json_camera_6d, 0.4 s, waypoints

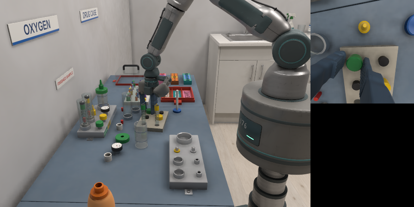R -15 37 1226, 2 92 39, 87 18 -46, 36. Base. Camera 549, -2 -92 -40
{"arm": {"position": [-0.015, 0.037, 1.226], "rotation": [0.489, -0.350, 0.799, 0.872, 0.175, -0.457], "gripper": 0.036}, "base": [0.000, 0.000, 0.000]}

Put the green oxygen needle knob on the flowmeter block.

{"arm": {"position": [-0.015, 0.037, 1.226], "rotation": [0.489, -0.350, 0.799, 0.872, 0.174, -0.458], "gripper": 0.027}, "base": [0.000, 0.000, 0.000]}
